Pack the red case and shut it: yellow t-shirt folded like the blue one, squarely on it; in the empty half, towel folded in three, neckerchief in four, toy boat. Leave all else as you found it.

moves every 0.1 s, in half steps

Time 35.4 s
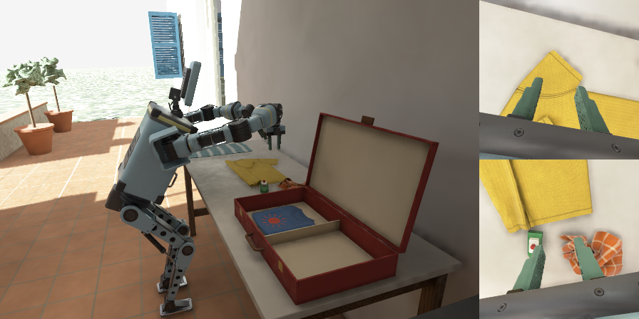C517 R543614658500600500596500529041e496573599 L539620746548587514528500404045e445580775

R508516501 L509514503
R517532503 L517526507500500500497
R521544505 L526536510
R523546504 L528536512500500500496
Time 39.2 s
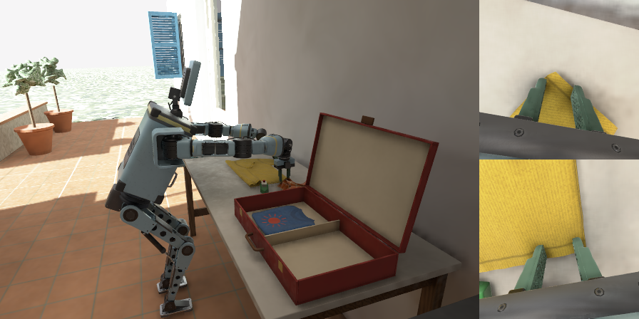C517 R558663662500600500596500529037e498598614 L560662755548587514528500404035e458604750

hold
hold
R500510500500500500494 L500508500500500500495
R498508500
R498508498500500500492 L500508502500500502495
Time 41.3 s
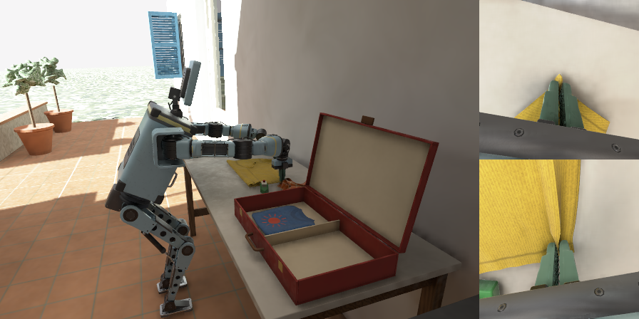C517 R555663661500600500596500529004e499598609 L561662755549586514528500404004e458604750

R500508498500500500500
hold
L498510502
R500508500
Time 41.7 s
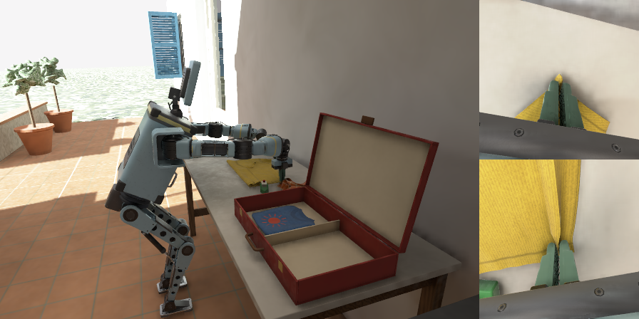C517 R555663661501600500596499529004e499598609 L561662755549586514528500404004e458604749

hold
hold
R500506500500500500500 L498498502
R500502500500500498500 L498488502
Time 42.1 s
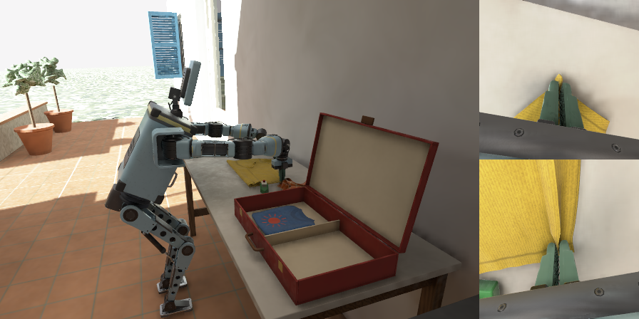C517 R555663661501600500596499529004e499598609 L560662755548586514528500404004e458604750

R498498500501500496500 L498476502
R498494498501500494500 L496470499502500498500
R498490498503500493500 L492466499
R498490500503500495500 L489466498
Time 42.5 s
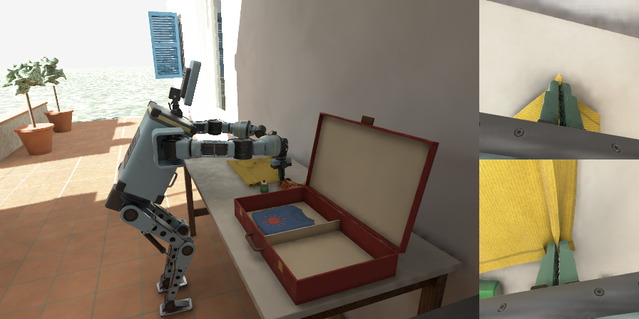C517 R554661661505600502596495529004e499597605 L559655755549586515528500404004e456601755

R498490500501500496500 L489464496500500498500
R498490498501500494500 L487466494
R496488499503500491500 L481464495502500498500
R494488499503500493500 L477464494502500498500
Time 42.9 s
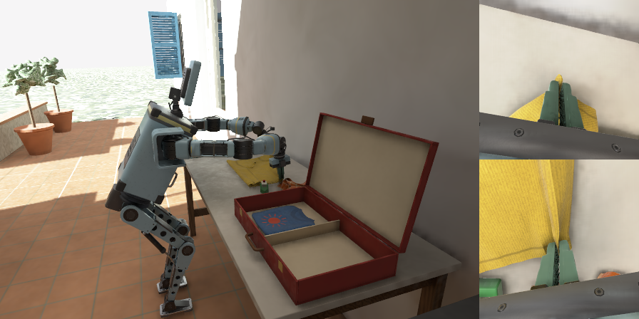C517 R553659661510599503595490529004e498596601 L556648754551585516528501404004e454597762

R493488497503500493500 L474462492500500498500
R494488499503500493500 L472462490500500498500e481472535
R493488497503500491500 L466464489500500498500e478468538
R492488499501500492500 L462466488500500498500e479474536
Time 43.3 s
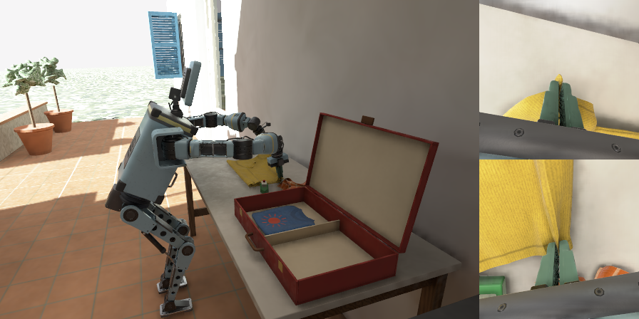C517 R552656660516599505595484528004e498594596 L549640751552584516528500404004e450591771

R491488497501500492500 L460468488500500498500
R489490498503500493500 L457470487502500498500
R489490496503500491500 L453472485502500498500
R487490496503500491500 L449476484500500498500
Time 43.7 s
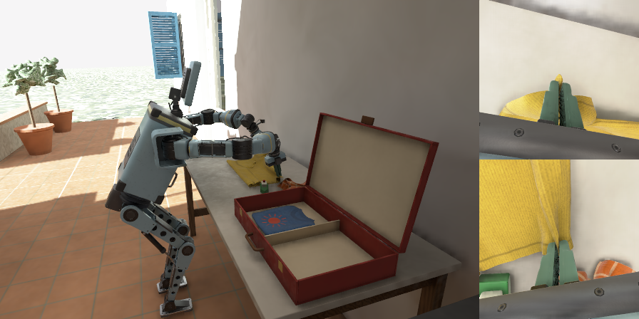C517 R550654659521597506593478528004e497593592 L539633748554583516529501404004e445587778

R488492498503500491500 L445478485500500498500
R488494498503500491500 L443480483500500498500e474482528
R487494496503500491500 L442486481502500498500e474482526
R487494496503500491500 L442490481502500498500
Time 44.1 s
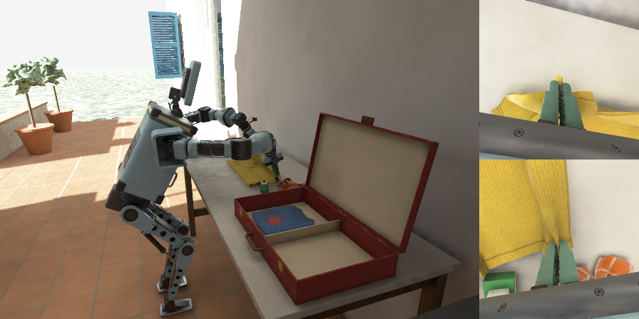C517 R547653659528596508592471527004e496592587 L527629745556581517529501404004e439584784

R487498496503500491500 L442496481500500498500
R487498496503500491500 L443498483500500498500
R485500496503500491500e495496483 L441504483502500498500
R487500496503500491500e495492485 L443508483e478496516
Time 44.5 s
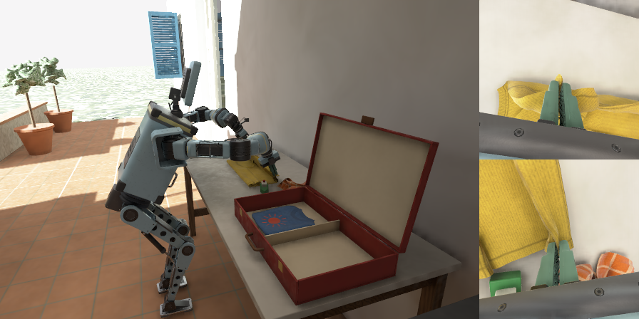C517 R544652658534594510590465527004e495591583 L514630741557580518529501404004e434584789

R487502496503498491500 L445512485500500498500e482498515
R489502498503498491500 L449514484500500498500e486504512
R489506498503500493500 L449522486502500498500e489512510
R489504498503500491500 L453522485e491506508
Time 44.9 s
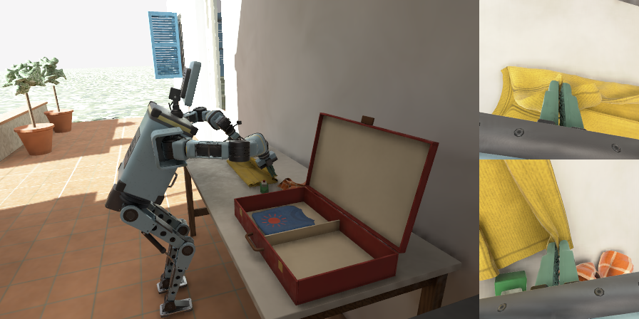C517 R542653657539591512587459526004e494591579 L503633737559579518528501404004e430584792

R489506498503500491500 L455526487500500498500
R491506497503500491500 L460528488
R491512497503500493500 L464534488500500500500
R493510497503500493500 L468532489502500498500
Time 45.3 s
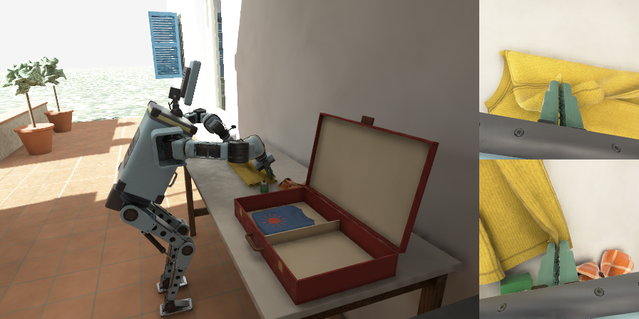C517 R540655657545588514585453525004e493592577 L495639735560578518529500404004e429587794

R493510497501500494500 L472532490
R494508499501500492500 L477532494
R496508499503500491500 L479534495500500498500
R496510499503500493500 L481534495502500498500e502516500
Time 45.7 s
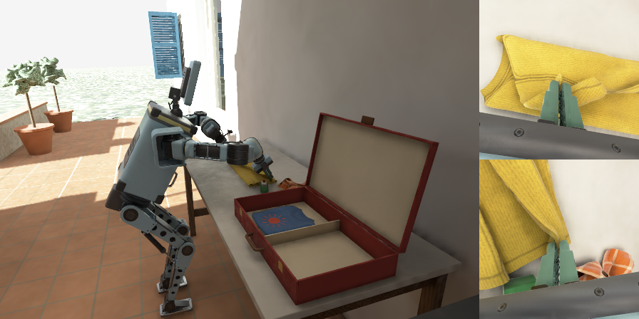C517 R539656656549586515582448525004e492594575 L490646733561577519529500404004e429592794

R496510499501500494500 L485532496502498498500e504514499
R498510500501500494500 L489532496e504516499
R500508500501500494500 L491532497500500498500
R498508500501500496500 L494530499
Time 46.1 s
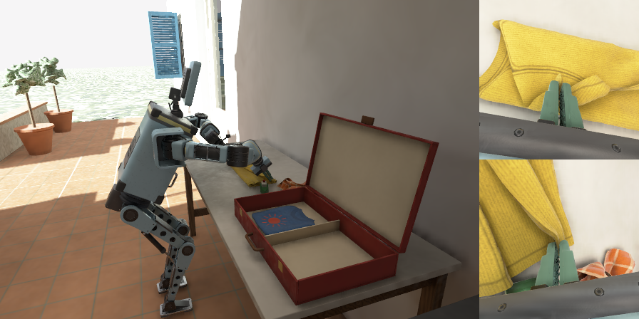C517 R538658656553583516580445524004e492596574 L487653733563576519529500404004e429596793

R498508500501500496500 L496528499
R500508500501500496500 L498526498502500498500
R500506498 L500516498
hold
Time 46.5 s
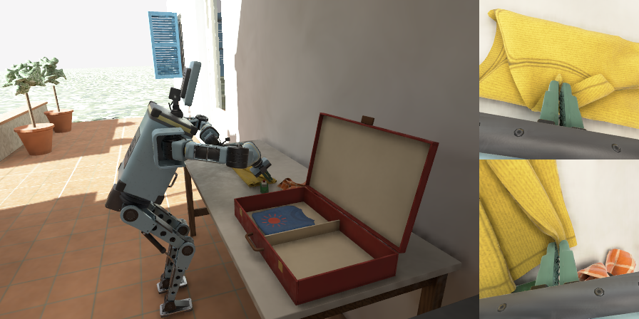C517 R538660656555582516579443524004e492597574 L487657732563575520529501404004e430599793

hold
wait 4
R498500500500500500510
R496498499500500500517
R493496497
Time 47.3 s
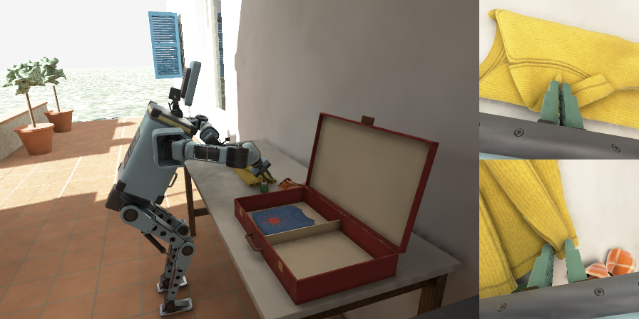C517 R537660656555582516579443524021e492597573 L487657732563575520529501404004e430599793

R491496497500500498505
R490496500
R490498500
R493498497
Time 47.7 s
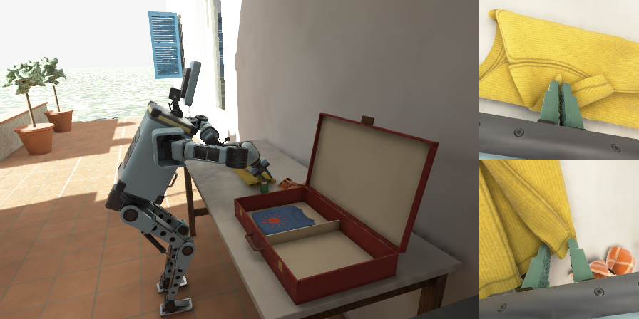C517 R535659655555582516578442524026e491597573 L487657732563575520529501404004e430599793

R493500497
R489498498
R485496496
R485492494
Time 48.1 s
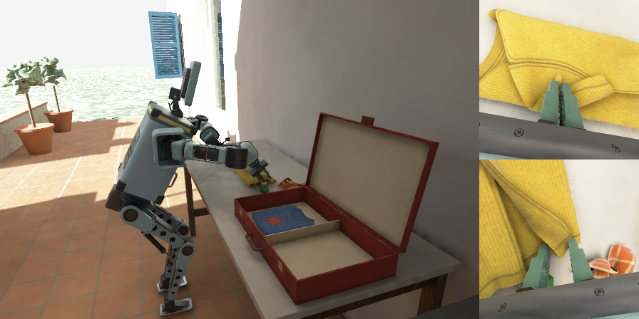C517 R533658655555582516578442524026e491597571 L487657732563575520529501404004e430599793

R485486494
R485476496
R486468498500500502503e497480492
R490464502499500508500e500472498
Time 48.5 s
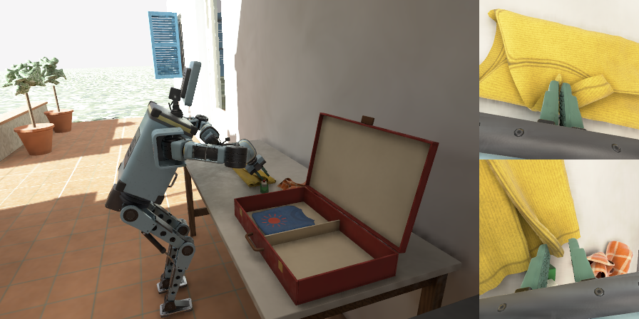C517 R530654654555582516578443524029e490594570 L487657732563575520529501404004e430599793

R493466505496500513500
R493468507495500517500
R493466509495500519506
R491464508493502521500
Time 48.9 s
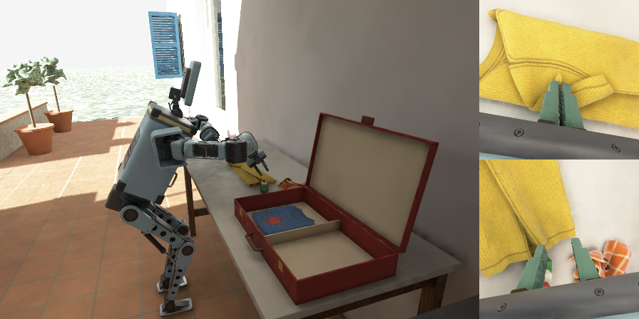C517 R528647655545588514584453526035e491589572 L487657732563575520529501404004e430599793

R489458510493502521504
R488456512494500523500
R488450514494500523500
R488446516494500523500e507466533 Le500500500
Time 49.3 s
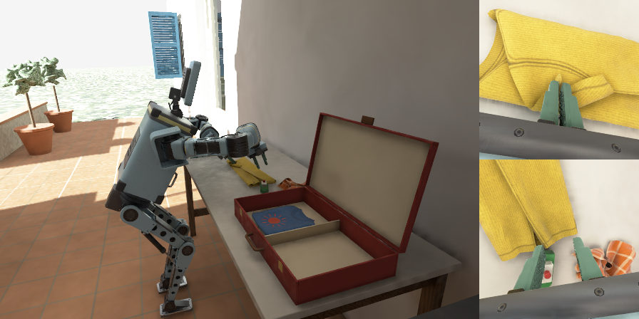C517 R526637657530595509591469527039e493584577 L487657732563575520529501404004e430599793

R489440518493500521500e508464537
R487436522495500517500e506464536
R488434524496500515500
R488434524496500513500
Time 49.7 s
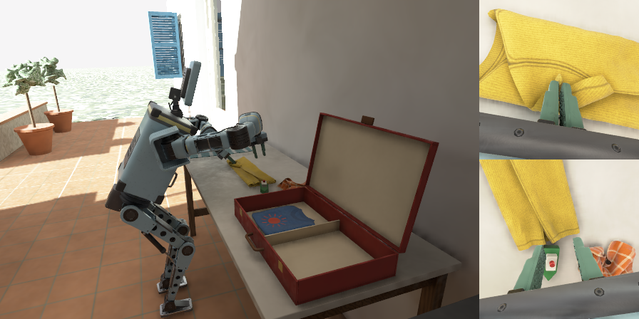C517 R523623662516599505594483529039e494576585 L487657732563575520529501404004e430599793

R490434524496500513500
R490436524496502513500
R490438524496502513500
R489442522496500511500
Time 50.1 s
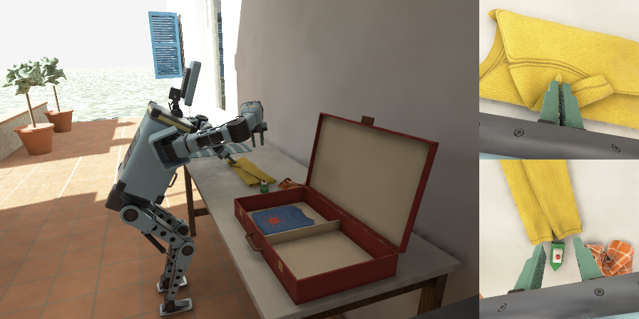C517 R521609667507600502596493528039e494570594 L487657732563575520529501404004e430599793

R491446520498500511500e496468535
R493450517497500509500
R493456517497500507500
R496476511499500504500
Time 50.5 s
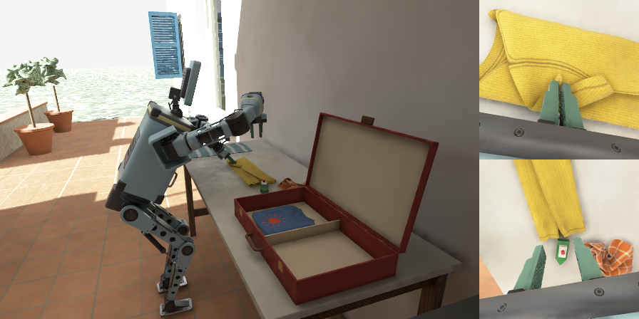C517 R519599671500600500596500529039e493564601 L487657732563575520529501404004e430599793

R498490502
L500500500
hold
hold
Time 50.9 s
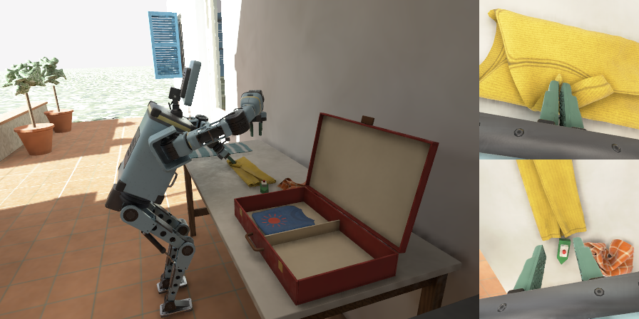C517 R518597671500600500596500529039e493564602 L487657732563575520529501404004e430599793

L502490502
L507480503
L509474503
L509474503
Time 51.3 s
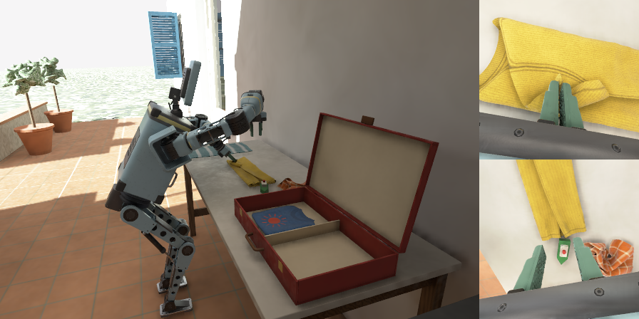C517 R519597671500600500596500529039e493564602 L488653733563575520529501404004e429597793

L511472502
L511472502e502476500
L511470502
L513468504
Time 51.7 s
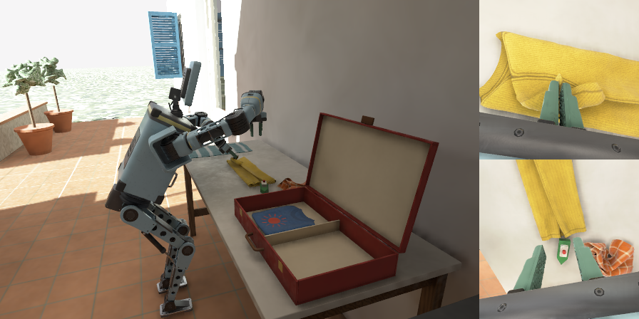C517 R519597671500600500596500529039e493564602 L491647733563575520529501404004e429593793

L515468506500500502500
L517470505
L521470507498500502500
L525470506499500504500
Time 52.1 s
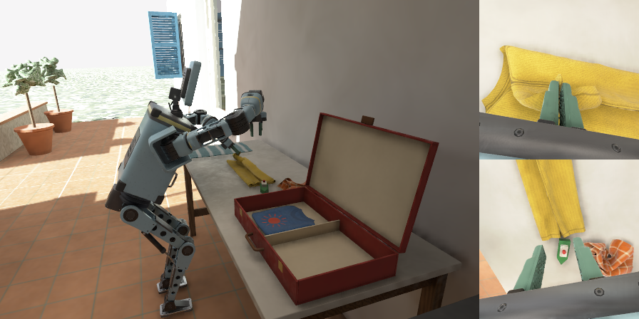C517 R519597671500600500596500529039e493564602 L495640735562576519529500404004e429589794

L528470508499500504500
L528470508499500504500
L528470508e502480498
L528470508499500504500e503478495
